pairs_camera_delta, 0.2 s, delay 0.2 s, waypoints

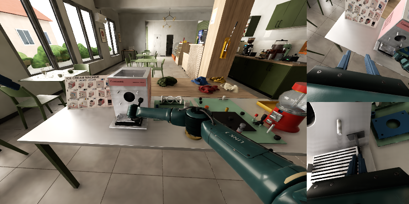R -92 101 715, 3 25 97, 100 3 -4, 5. L -471 -49 322, -13 35 93, 98 -10 18, 43. Base. Camera 532, 0 -86 -50

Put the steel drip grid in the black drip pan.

R: position x=+0 y=+7 z=+6 rotation rx=+0.5 ry=+0.0 rz=+0.0 grip=-5 | L: position x=+0 y=+0 z=+0 | base forward=+1 left=+0 turn_left=+0.0
